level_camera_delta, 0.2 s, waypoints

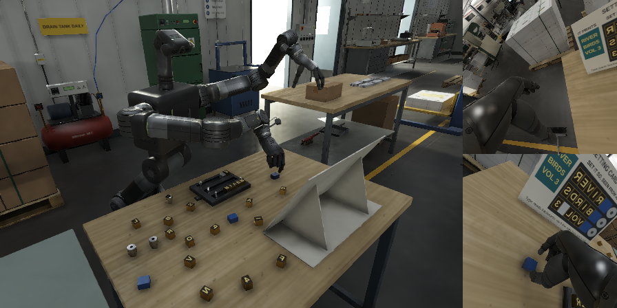R 170 561 1046, 0 100 0, 55 0 -83, 24, tips 15 20 124, 15 74 125, 6 44 74, -10 40 66, -22 39 59. L 328 256 1233, 0 100 0, -88 0 47, 96, tips 15 12 123, 21 -106 124, 4 -106 125, -13 -107 122, -28 -104 102. Base. Camera 612, -2 42 91, 100 4 0

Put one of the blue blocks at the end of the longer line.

R500500500500500500501t500501500i500499500m500500500r500500500l501500499 L500500500 B500500500
